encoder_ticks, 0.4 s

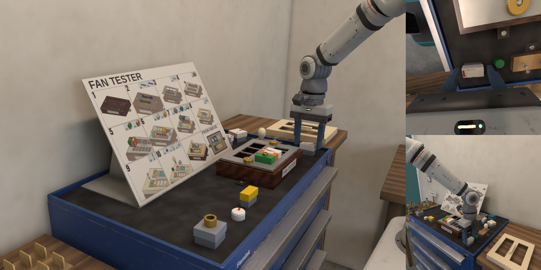R joints 25 10 120 0 50 -116, 435 -175 39, 0 1 -100, 100 2 0, 57. Torso joints 476. Camera 48 828 389, 59 -75 -30, -78 -62 1
2334,2165,3416,2051,2614,723,57,476

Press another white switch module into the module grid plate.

2334,2165,3415,2051,2614,723,35,476
